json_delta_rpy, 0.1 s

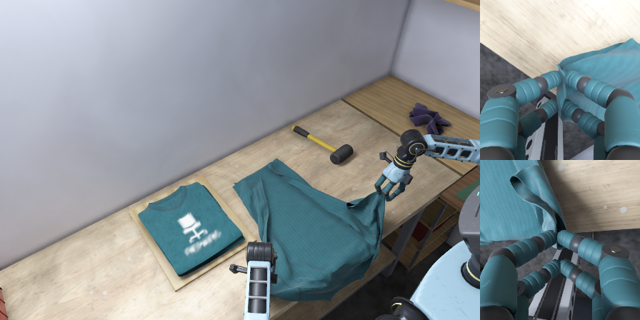R 420 -209 1045, 0 25 -97, -18 -95 -25, 0, tips 18 -9 129, 19 5 128, -19 5 128, -19 -5 128. L 415 333 966, -1 0 -100, 65 -76 -1, 0, tips 19 10 128, 19 -5 127, -19 -8 128, -19 8 128. Base. Camera 1 625 2049, 61 -37 -71, -56 -83 -5

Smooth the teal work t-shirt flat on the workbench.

{"left": {"position": {"x": 0.5, "y": -0.8, "z": 2.0}}}
